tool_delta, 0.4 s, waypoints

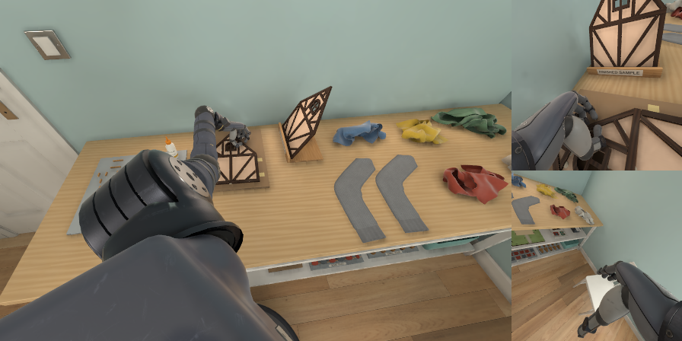R 505 244 -317, 0 100 0, 82 0 58, 96, tips 15 -12 123, 21 106 124, 4 106 125, -13 107 122, -28 104 102. L -54 638 687, 30 93 -21, -69 5 -72, 5, tips 18 -33 106, 18 -60 108, 6 -44 68, -9 -41 61, -21 -40 55. Base. Head 55 50. Camera 653, 0 77 64, 100 0 0

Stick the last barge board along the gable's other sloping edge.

R500500500 L501502498499500500505t499505501i500499500m500500500r500500501l501500501 B500500500 E499500
